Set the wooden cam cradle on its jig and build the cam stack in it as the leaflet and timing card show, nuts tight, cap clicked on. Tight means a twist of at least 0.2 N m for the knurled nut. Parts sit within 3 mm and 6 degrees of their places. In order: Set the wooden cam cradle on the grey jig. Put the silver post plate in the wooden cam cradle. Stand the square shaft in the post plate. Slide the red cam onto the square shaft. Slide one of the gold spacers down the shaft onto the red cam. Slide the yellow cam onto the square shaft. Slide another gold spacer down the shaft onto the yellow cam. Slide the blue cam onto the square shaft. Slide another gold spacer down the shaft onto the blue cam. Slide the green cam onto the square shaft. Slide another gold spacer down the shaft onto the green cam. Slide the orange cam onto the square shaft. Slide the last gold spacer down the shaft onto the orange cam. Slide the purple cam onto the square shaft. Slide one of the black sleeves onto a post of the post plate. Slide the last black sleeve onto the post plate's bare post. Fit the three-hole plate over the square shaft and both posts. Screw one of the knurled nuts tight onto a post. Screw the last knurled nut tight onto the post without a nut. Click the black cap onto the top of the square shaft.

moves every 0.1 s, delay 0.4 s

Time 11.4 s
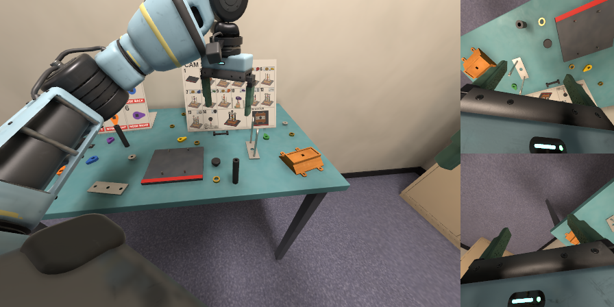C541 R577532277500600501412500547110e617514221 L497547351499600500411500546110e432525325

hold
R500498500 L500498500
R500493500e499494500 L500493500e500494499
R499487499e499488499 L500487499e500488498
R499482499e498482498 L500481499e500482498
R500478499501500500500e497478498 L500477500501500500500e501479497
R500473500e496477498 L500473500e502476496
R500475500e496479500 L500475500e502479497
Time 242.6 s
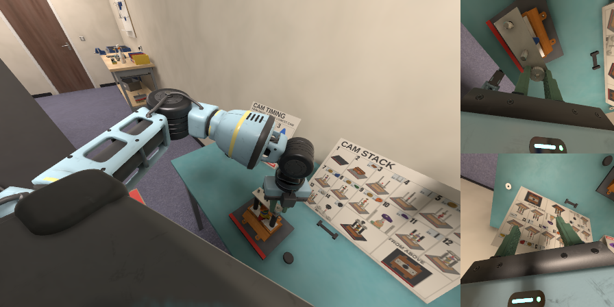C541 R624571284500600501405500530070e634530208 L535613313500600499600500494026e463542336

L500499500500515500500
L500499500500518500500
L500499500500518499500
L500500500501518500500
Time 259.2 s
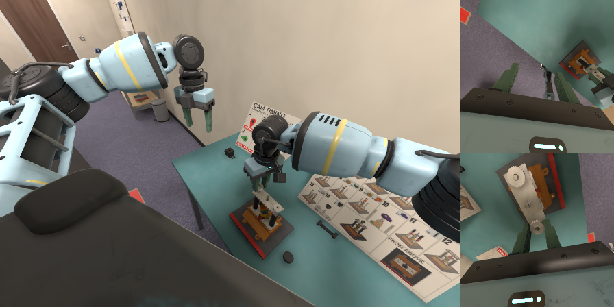C541 R524605331501600501410501455026e578542277 L472570364500600500589500455070e405529329

R500505500
R500505500
R500504500
R500504500
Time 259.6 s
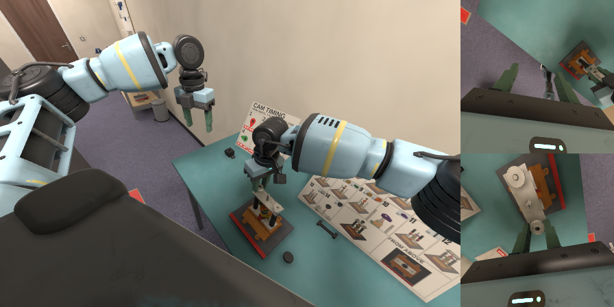C541 R524607331501600501410501455026e578543277 L472570364500600500589500455070e405529329

R500504500
hold
hold
R500502500500523500500
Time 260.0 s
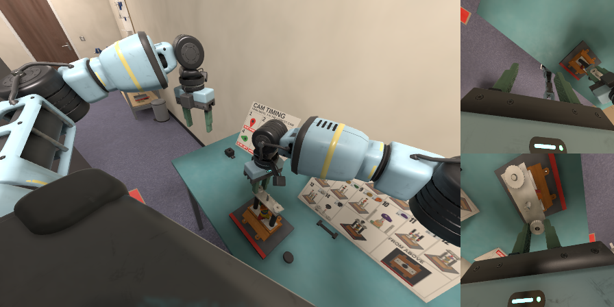C541 R524609331501600501410501455026e578544277 L472570364500600500589500455070e405529329

R500502500500546500500
R500502500500554500500
R501502500499555500500e499495501
R501502500499555500500
R501502500500555499500
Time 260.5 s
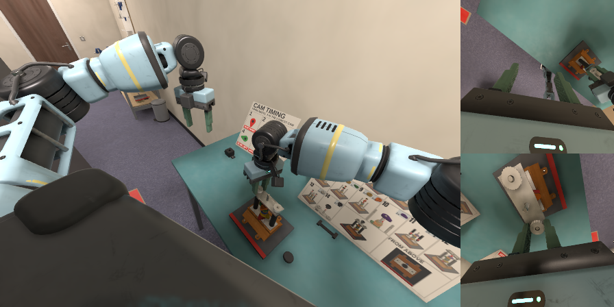C541 R524609331500600501403500478026e578544277 L472570364500600500589500455070e406529329

R501502500500555499500
R501502500499555500500
R501502500499555500500
R501502499499555499500
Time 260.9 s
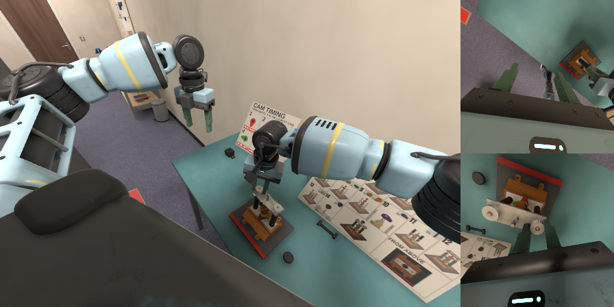C541 R523609331500600501418499557026e578542277 L472570364500600500589500455070e405529329

R501502499499555499500
R501502499499555499500e498493500
R502502499499555499500
R502502499499555500500
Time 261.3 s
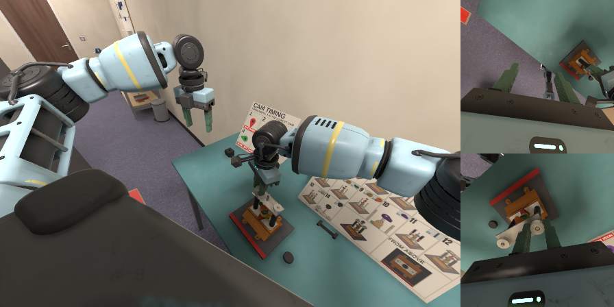C541 R523609331499600501486499599026e578540277 L472570364500600500589500455070e405529329

R501502498499555500500
R501502498499555499500
R501502499499555499500
R501502499499555500500e496492500
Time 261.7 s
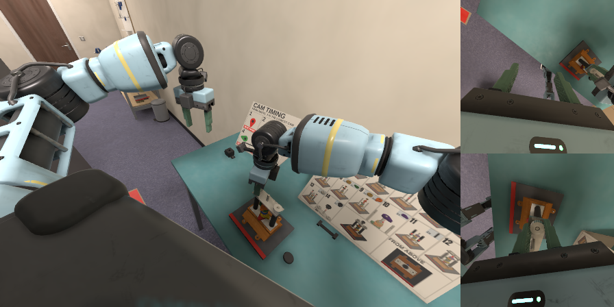C541 R523609331500600501564499577026e577538277 L472570364500600500589500455070e405529329

R500502498499555500500
R500502498499554500500
R500502498499554500500
R500502499499555499500
